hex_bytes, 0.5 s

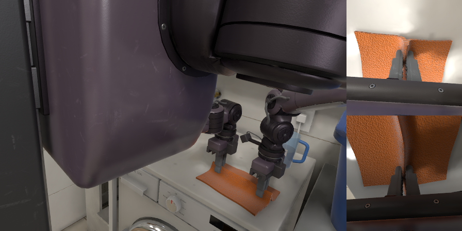R 302 447 606, 1 100 1, 73 -2 68, 5. L 195 446 718, 1 100 1, 73 -2 69, 5. Base. Camera 1321, 3 35 94, 100 -8 0

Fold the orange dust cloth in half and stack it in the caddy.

8577BD57A6C08017FBF928587BE57D6CA807805FFF800800800
